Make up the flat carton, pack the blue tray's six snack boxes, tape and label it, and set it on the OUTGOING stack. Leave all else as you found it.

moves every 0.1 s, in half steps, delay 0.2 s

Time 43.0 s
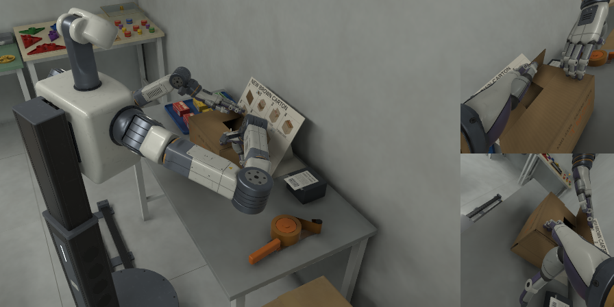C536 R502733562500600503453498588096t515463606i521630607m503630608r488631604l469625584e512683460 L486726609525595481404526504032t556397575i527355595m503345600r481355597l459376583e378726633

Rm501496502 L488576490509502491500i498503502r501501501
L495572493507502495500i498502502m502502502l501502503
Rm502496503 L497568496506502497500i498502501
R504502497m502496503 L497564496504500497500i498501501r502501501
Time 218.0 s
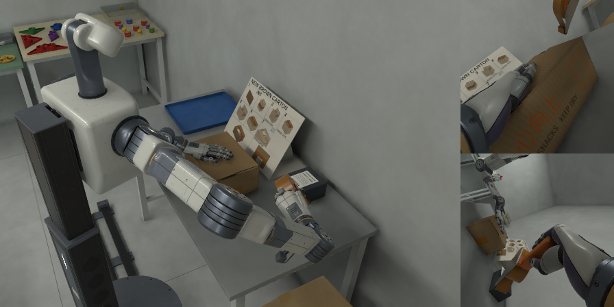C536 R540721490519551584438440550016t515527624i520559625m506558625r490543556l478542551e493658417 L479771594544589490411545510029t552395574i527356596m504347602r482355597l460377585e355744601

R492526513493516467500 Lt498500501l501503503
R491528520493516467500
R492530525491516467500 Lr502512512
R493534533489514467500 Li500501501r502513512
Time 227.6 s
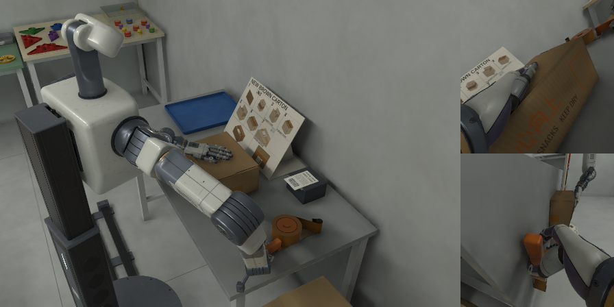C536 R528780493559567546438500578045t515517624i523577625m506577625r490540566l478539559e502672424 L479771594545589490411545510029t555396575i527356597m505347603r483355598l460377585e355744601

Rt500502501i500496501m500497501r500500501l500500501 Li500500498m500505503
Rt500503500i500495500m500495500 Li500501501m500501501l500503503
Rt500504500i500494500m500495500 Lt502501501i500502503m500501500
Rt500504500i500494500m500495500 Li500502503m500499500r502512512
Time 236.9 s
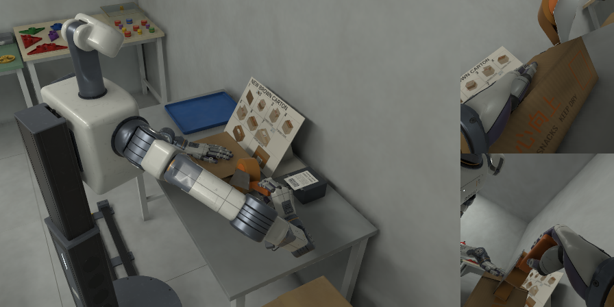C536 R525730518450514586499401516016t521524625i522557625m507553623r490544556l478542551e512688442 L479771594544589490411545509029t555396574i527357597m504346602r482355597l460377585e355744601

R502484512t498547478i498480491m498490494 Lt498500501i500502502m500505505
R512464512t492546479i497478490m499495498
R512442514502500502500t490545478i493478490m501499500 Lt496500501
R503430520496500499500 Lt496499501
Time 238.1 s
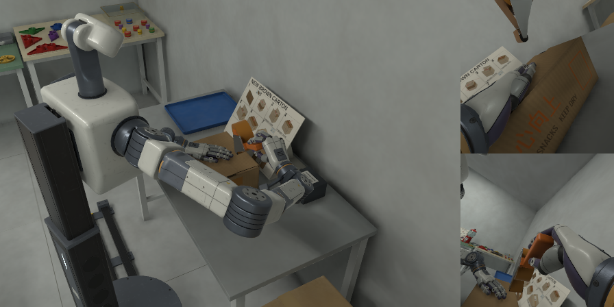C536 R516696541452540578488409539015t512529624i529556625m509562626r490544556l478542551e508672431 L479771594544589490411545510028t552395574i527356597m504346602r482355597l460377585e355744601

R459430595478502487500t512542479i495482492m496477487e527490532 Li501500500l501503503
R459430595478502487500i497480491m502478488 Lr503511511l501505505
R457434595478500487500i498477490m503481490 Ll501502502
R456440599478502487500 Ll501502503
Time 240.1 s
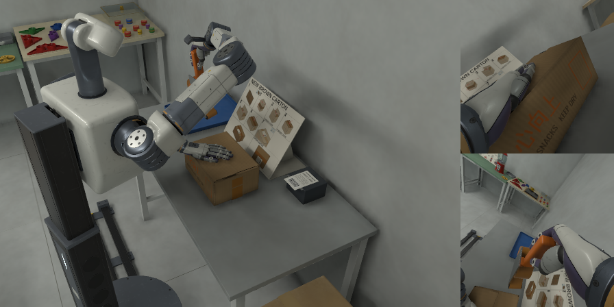C536 R465678643485598512462483591014t509529623i528555624m511561626r490544556l478542551e498627536 L478771594544589490411545509028t549394574i527356596m504346601r482354597l460377583e355744601

R475552566491502493500t515543478m494475486e445568579 Lr502511511l500500501
R493524531t516542478i495482492m496476486e473532536 Lt501501501i501501501m500507507l500502503
Re495502509 Lt499501501l500502503
Rt511543478i497478490m499479488 Lt499501501i500502501l500503503
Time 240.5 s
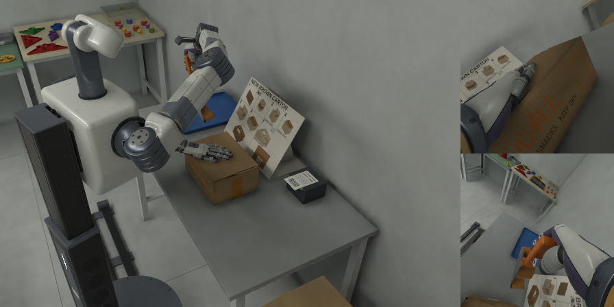C536 R459688656489599504461492592016t512529624i523559626m506560625r490544556l478542551e487639552 L478771594544589490411545510029t551394574i527356596m505346601r483354597l460376584e355745601

Ri499476489m498481489 Lt503502501i500502502m499507508r502512511
R505500503500500498500 Lt502501501l500502503
Rt502543478m500484491 Li500502502r502512511l500503504
R503488479506492501500e533496479 Ll500503503
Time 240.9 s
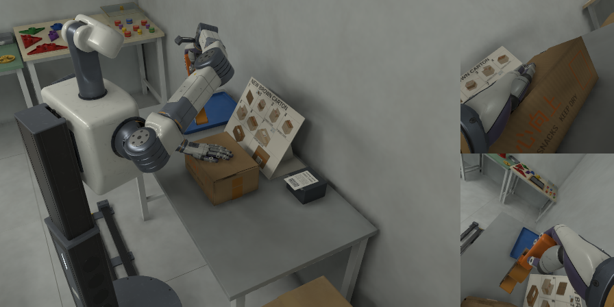C536 R459688656490599505462492592015t520528624i525560626m504557624r490544556l478542551e487639552 L479771594544589490411545509028t551395574i527357597m505346602r483355597l460377585e355745601

R504470447519482503500e574488441 Lt500501501i499502502l500502502
R508456420529476506500t500544478i495477490m505486493 Lt501501501i499503503l500502502
R509456410531476506500 Lt500501501r501512511
R509458408533476503500i496476489m503484491 Lt500500501m499506506
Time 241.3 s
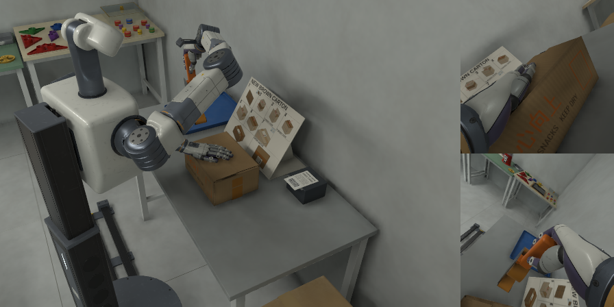C536 R459682645487598517451478584015t520529624i521560626m505558625r490544556l478542551e498637542 L479771594544589490411545510028t550395574i527357597m505347602r483355597l460377585e355744601

R513464407533476501500t499543478i500475488
R520472406534478499500 Lm499506506r502512512l500502503
R528478403534480497500t500543478i495478490m495480489 Lt502502500
R538484399536482495500
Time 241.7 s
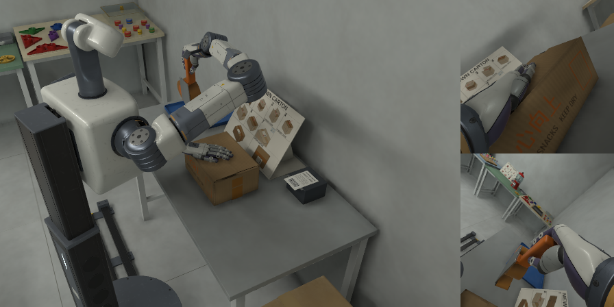C536 R462675626483591537439461568016t515529624i523559625m510561626r490544556l478542551e515638520 L479771594544589490411545510027t551394574i527357597m504347602r482355597l460377585e355744601

R544492399536484495500t505542479i495480491m495477487 Lt503502501r502512511l501505505
R552500397535488493500t508542479i493482492m496476486e544590376 Ll501503502
R560506398535490491500 Lt504501501i499502503l501505504
R566514397533492489500t510542479i499477490m499477487 Lt502501501l500502502
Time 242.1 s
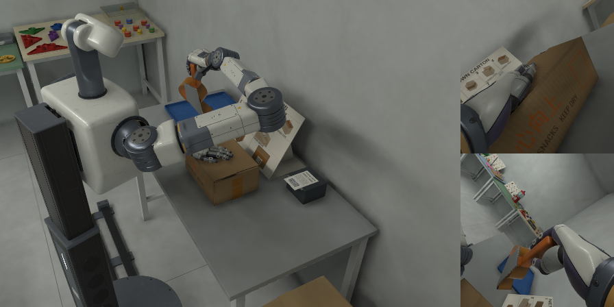C536 R469673608483582555431451553016t511530624i520559626m506561626r490544555l478542551e525651495 L479771594544589490411545510028t552395574i527358597m504347602r483356598l460378586e355744601

R568520399531494489500 Lt499500501l500503503
R569526405529496490500i495479490m500478487 Li500501502m500506506
R571530409529498488500i491483492 Ll501502503
R574532412527500488500 Lt499500500i500501501l501502502
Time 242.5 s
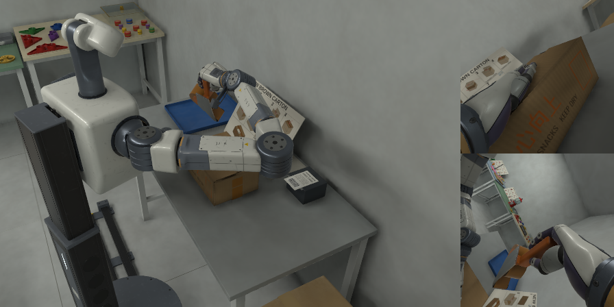C536 R482676588487569571425447539016t515528624i530556625m506561626r490544556l478542551e526668468 L479771594544589490411545510028t552395574i526357597m504347602r482356598l460378585e355744601

R576534412527500488500i491481491 Li500502502l501502503
R576538414525502488500i494478490 Li500501502
R577542416522504487500 Li500501501
R575544420522506487500 Li500501501m500506506
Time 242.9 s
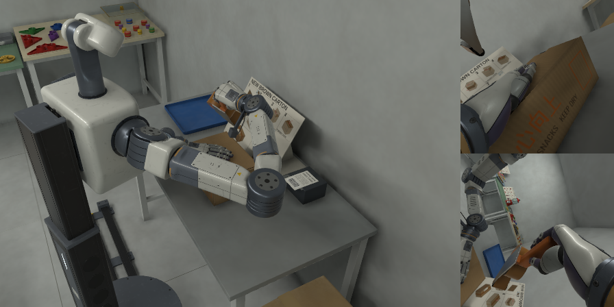C536 R497682569494557582420448530016t516529624i523560626m504560625r490544555l478542551e517676444 L479771594544589490411545510028t551395574i527356597m504347602r482355597l460377585e355744601

R575546420522508487500 Ll500502502
R575548420520510487500
R573548420520510487500 Lr501511512
R571550423518510487500 Lm500506507
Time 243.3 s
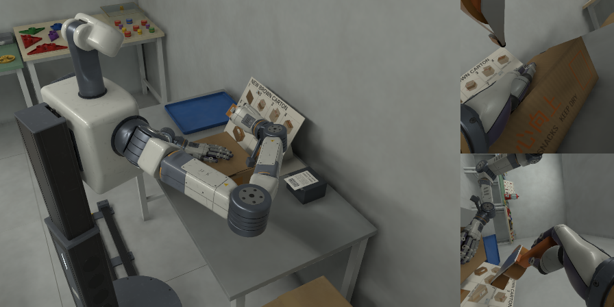C536 R514692550505544590416453528016t517529624i523560626m503560625r490543556l478542551e506670429 L479771594544589490411545510028t551395574i527356597m504347602r482355597l460377585e355744601

R571554423518512487500t503543478i497477489m501480488
R571558421516516487500 Lr502513513
R567558421514518488500 Lr502514513
R563562420512520488500 Lt499500501
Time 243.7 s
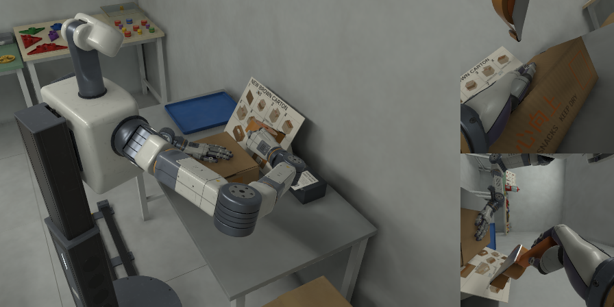C536 R526701536515535593415457530016t518529624i523559626m509560625r490543556l478542551e501663423 L479771594544589490411545510029t551395574i527356597m504346602r482355598l460377585e355744601

R555564421510522486500 Ll501503503
R547568420506526487500t500543478i496478490 Lm499506506r501512511
R539570419502530486500e484490486 Lr501510510
R523570426492532487500e482486487 Lt500501501
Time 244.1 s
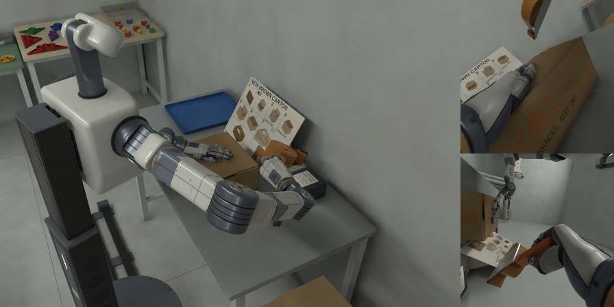C536 R538714519533527591417463541016t518529624i526559625m510560625r490544556l478542551e498659421 L479771594544589490411545510028t551395574i527356597m504347602r482355598l460377585e355744601

R509564438486532488500i490483492m494478487 Lr501511510
R493562453476528491500 Lt500501501
R487556466473524492500t504544478m495477487 Lt500500501i500502502m500506506r502511510
R483554478469518493500t504543478i493480491
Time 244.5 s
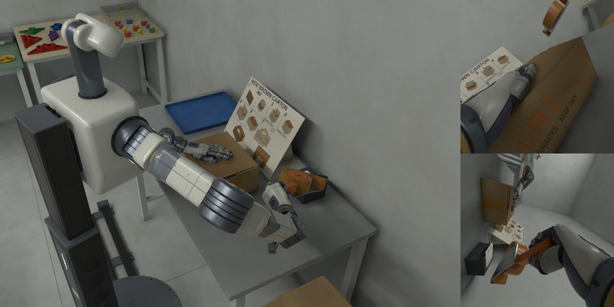C536 R541728505554533578426475562016t515529624i527558625m506561625r490544556l478542551e494655418 L479771594544589490411545510029t551395574i527356597m504347602r482355597l460377585e355744601

R484554488466514491500
R490558498475508494500 Lt499501501
R496570499 Li501501502m500506507r502511511
R493578493498500498500 Lt498500501l500503504
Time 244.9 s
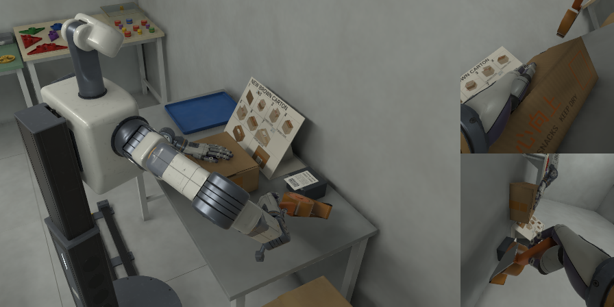C536 R538740501563546563432493573016t517528624i531556625m506561625r490544556l478542551e493652418 L479771594544589490411545510028t551395574i526357597m504347602r482355597l460377585e355744601

R484574484498498498500t504543478i489480490 Lt500500501
R475568479494498503500 Lt500500501i500504504
R471566480489498508500 Li500505505l500503503
R473572482485498510500 Lt499500500i500503503l500502502
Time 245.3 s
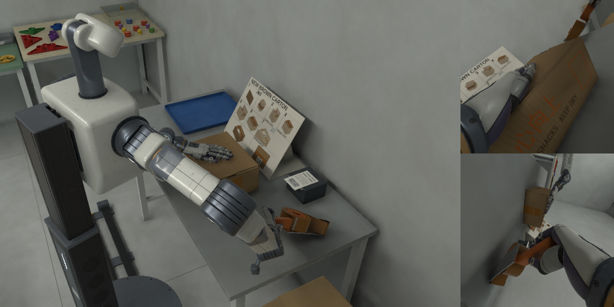C536 R534755498562548561432495573016t515529624i519559625m505561625r490544556l478542551e497660420 L479771594544589490411545510029t551395575i527356597m504346602r482355597l460377585e355744601

R477574483484498513500 Li500501500m500506506l501502502
R484572488486498512500 Ll501503503
R487564492486500512500 Lt498500501i500501501
R491556495487500510500m500479489
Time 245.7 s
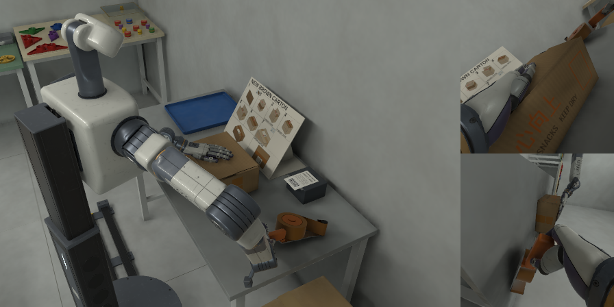C536 R529770494558559557431498572016t512529624i516559625m505560624r490544556l478542551e500666422 L479771594544589490411545510028t551395574i527357597m504347602r482355597l460377585e355744601

R495548497487500510500t508540482i503477490m500481490
R498534500t502519494i503489496m500491496
Rt497500500i498500500m498501501
R500506500t496498499i494503500m498504501
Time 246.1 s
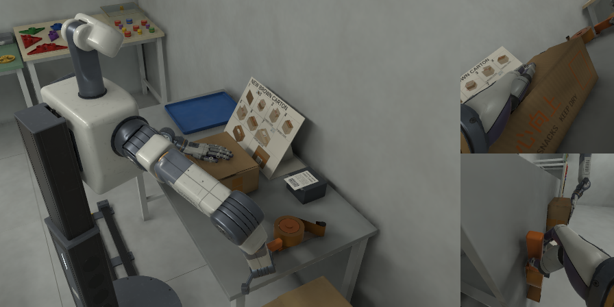C536 R528780493555566552431500573017t515527624i521559626m506558623r490544556l478542551e502672424 L479771594544589490411545510028t550395574i527357597m504347602r482355597l460377585e355744601

R502504502498498502500t497497499i497505500m499506501
Rt499492499i499512499m500512500r500499502l500499501
Rt501493500i503510500m501510501r500497504l501498505
Rt502496501i505507500r500498507l500498504
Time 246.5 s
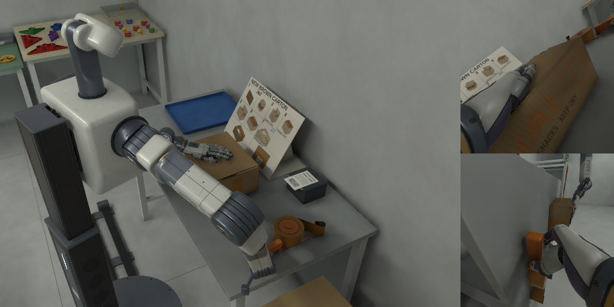C536 R527780493554566552431500572027t512523624i517565625m505565624r490543556l478542551e502672424 L479771594544589490411545510028t550395574i527357597m504347602r482355597l460377585e355744601

Rt502501501r500499504l501498504 Li500501502
Ri504501500m501501500l501499504 Lm501506507
Rt501502500r500500502l501500504 Li500502502l500503504
Li500501501
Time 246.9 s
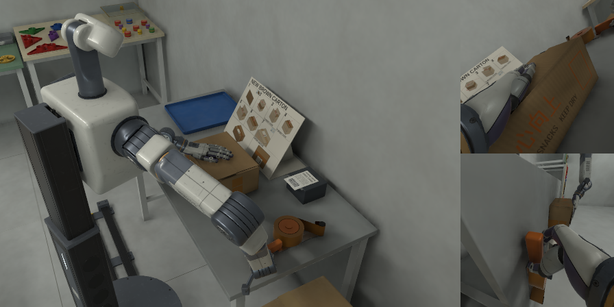C536 R527780493554567552431500572037t514520624i522572625m506572625r490541562l479539556e502672424 L479771594544589490411545510029t550395574i527356596m504346602r482355597l460377585e355744601

Rr500500502l500500502 Lm500505506
Rr500500502 Li500502502m500506506l501502503
Li500502502m500507507l501503504
Rt500495501i500506502m500503501r500499503 Ll501504504
Rt500484502i499516502m499513502r500497516l501497507 Lm501506506l501506506
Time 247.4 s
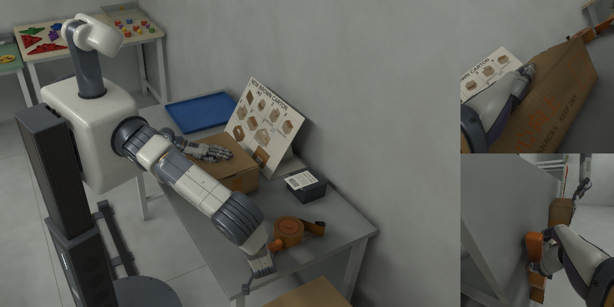C536 R527780493554567552431500572037t515521624i523573625m506572625r490541565l479539560e502672424 L479771594544589490411545510028t550395575i527357597m504346602r482355597l460377585e355744601

Rt500474500i498526500m499524501r498516545l500503531 Lt499500500r502511511l501505505
Rt501473497i498524497m498528499r496549553l496531547 Ll500502502
Ri498516496m498521498r497565536l493563534 Ll500502502
Rr500545512l494556513
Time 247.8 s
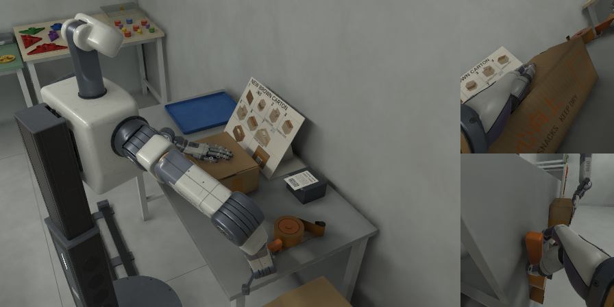C536 R527780493554567552431500572077t515501626i522595627m506590627r489544599l478536581e502672424 L479771594544589491411545510028t550395574i527357597m505347602r482355598l460378586e355744601

Rr501523499l497532497 Lt499500501m500506506
Rm500501500r501509499l499512495
Rr500506499l499506497
R502484502l499505497
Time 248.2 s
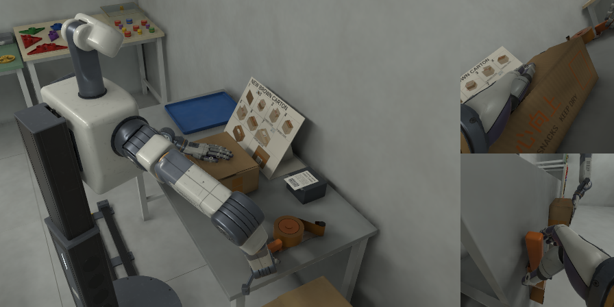C536 R527780493554567552431500572096t515488623i521605624m504606625r488603622l473599605e502672424 L479771594544589490411545510028t550394574i527357597m504347602r482355597l460377585e355744601

R502448502
R502416502
R500404502
R500420502
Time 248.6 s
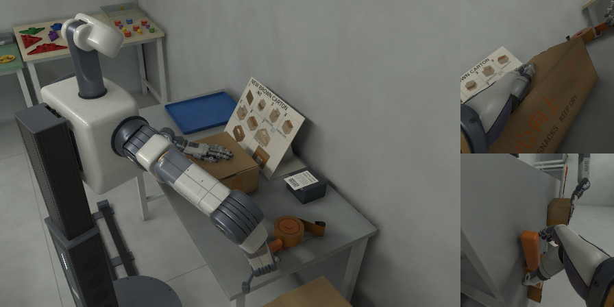C536 R528773493554567552431500572096t515488623i521605624m504606625r488607622l473601604e499664422 L479771594544589490411545510028t550394574i527357597m504347602r482355597l460377585e355744601

R502460502 Lm500506507
hold
R505502503
hold
